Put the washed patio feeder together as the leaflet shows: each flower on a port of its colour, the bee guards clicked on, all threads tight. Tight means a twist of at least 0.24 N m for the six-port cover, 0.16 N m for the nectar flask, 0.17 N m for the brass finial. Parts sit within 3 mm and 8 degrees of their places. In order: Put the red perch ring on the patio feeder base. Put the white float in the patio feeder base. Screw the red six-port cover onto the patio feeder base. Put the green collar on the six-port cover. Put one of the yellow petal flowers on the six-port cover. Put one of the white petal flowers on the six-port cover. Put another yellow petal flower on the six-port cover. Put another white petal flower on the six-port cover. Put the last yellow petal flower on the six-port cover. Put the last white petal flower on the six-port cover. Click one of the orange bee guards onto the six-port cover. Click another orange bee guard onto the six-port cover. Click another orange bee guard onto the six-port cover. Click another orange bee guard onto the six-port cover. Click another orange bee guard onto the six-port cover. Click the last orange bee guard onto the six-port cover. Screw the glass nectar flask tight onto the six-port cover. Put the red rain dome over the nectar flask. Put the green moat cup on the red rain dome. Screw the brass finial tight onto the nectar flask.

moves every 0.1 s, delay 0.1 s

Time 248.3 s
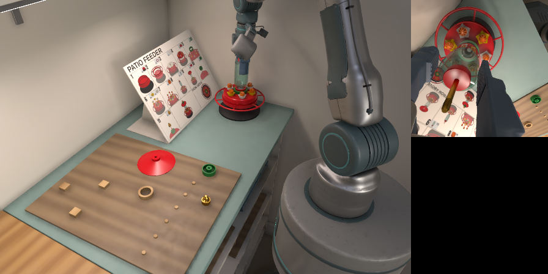C538 R534629514500600499507499400064e566525434

hold
R501499499500500500482
hold
hold
hold
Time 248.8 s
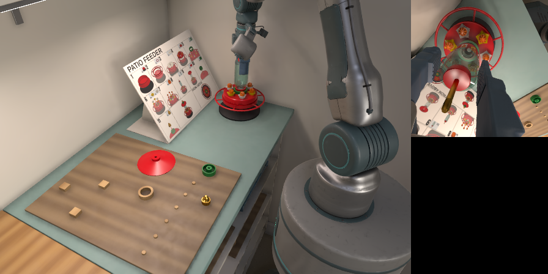C538 R534629514500600499507499400055e566525434

hold
hold
R499498498501508500500
R496497498501522499490
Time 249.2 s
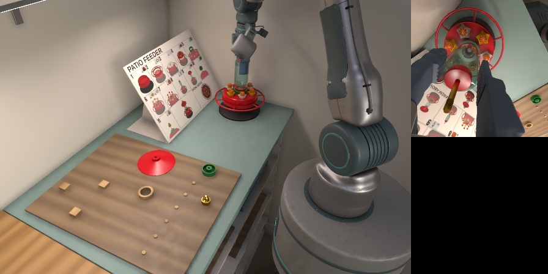C538 R534629515500600499506499400053e566525434

R492497500501536499500
R490497501501546499500
R490497504501550500500
R491497506502551499500
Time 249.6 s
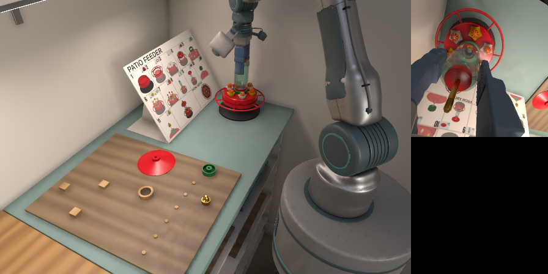C538 R530629515500600498453499412053e565526435

R492497508502552499500
R494497510502552499500
R496497511502551498500
R498497511502551498500
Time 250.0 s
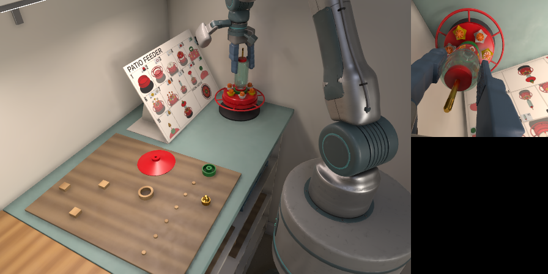C538 R527629519499600498405498468053e563528439

R501497511502548497500
R503497510501542497500
R503497507501531497500
R503497503501517497500
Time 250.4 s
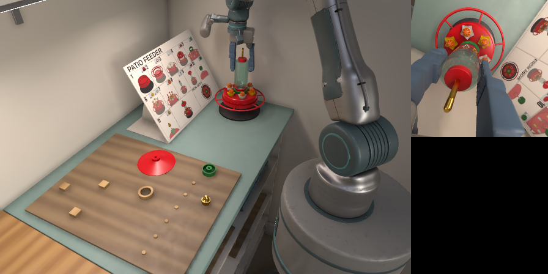C538 R527630523498600499406498533053e562530441

R502497501500507497500
hold
hold
hold
